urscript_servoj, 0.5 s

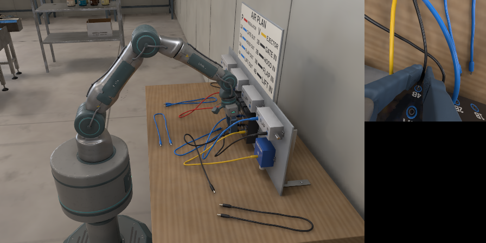R joints -8 32 93 -6 46 4, 646 65 866, 16 -5 -99, -13 99 -7, 8. Torso joints 50. Base. Camera 414 -1222 1663, 0 87 -50, 100 -1 -1
servoj([-0.1339, 0.5658, 1.6220, -0.1023, 0.8045, 0.0618])
rq_move(232)
set_torso([0.050])
set_base([0.000, 0.000, 0.0000])

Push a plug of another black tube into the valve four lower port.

servoj([-0.1336, 0.5806, 1.6080, -0.1019, 0.8025, 0.0616])
rq_move(237)
set_base([0.000, 0.000, -0.0002])
